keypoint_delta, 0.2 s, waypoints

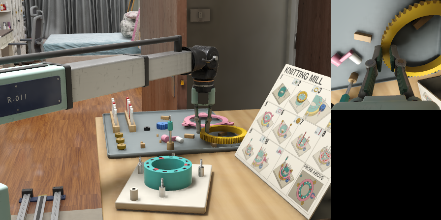R 114 435 1484, -1 100 0, 100 1 -9, 13. Base. Camera 479, 0 24 97, 100 1 0

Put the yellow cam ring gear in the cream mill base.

R500481499512499499486499501 B500500500
